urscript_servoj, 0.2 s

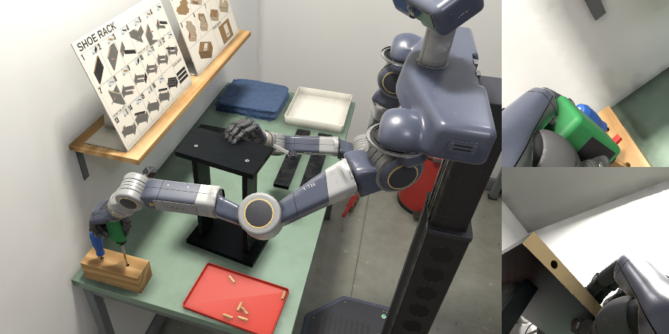R joints 15 14 -31 79 142 -58 -118, 498 39 370, 44 90 0, -1 0 100, 9, tips 14 33 124, 19 57 125, 5 58 125, -13 58 121, -28 57 109. L joints 27 73 -58 27 68 -52 -14, 740 320 228, 0 -10 -99, -100 9 -1, 34, tips 23 -23 124, 18 -74 125, 4 -71 125, -12 -63 121, -28 -68 109. Torso joints 710. Base. Camera 153 1005 1093, 23 -75 -62, -96 -30 0
servoj([0.2652, 0.2398, -0.5372, 1.3734, 2.4736, -1.0210, -2.0586]) # right
rq_move(230) # right
set_thumb([0.014, 0.033, 0.124]) # right
set_index([0.019, 0.057, 0.125]) # right
set_middle([0.005, 0.058, 0.125]) # right
set_ring([-0.013, 0.058, 0.121]) # right
set_little([-0.028, 0.057, 0.109]) # right
servoj([0.4775, 1.2700, -1.0052, 0.4677, 1.1801, -0.9061, -0.2361]) # left
rq_move(164) # left
set_thumb([0.023, -0.023, 0.124]) # left
set_index([0.018, -0.074, 0.125]) # left
set_middle([0.004, -0.071, 0.125]) # left
set_ring([-0.012, -0.063, 0.121]) # left
set_little([-0.028, -0.068, 0.109]) # left
set_torso([0.710])
set_base([0.000, 0.000, 0.0000])

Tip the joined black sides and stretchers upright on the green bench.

servoj([0.2625, 0.2393, -0.5375, 1.3685, 2.4813, -1.0195, -2.0522]) # right
rq_move(255) # right
set_thumb([0.022, 0.080, 0.096]) # right
set_index([0.020, 0.030, 0.110]) # right
set_middle([0.005, 0.047, 0.121]) # right
set_ring([-0.012, 0.051, 0.119]) # right
set_little([-0.028, 0.051, 0.107]) # right
servoj([0.4469, 1.2785, -0.9573, 0.3799, 1.2451, -0.9042, -0.3982]) # left
rq_move(203) # left
set_thumb([0.025, -0.071, 0.100]) # left
set_index([0.020, -0.043, 0.115]) # left
set_middle([0.005, -0.055, 0.119]) # left
set_ring([-0.012, -0.065, 0.122]) # left
set_base([0.000, 0.000, -0.0002])
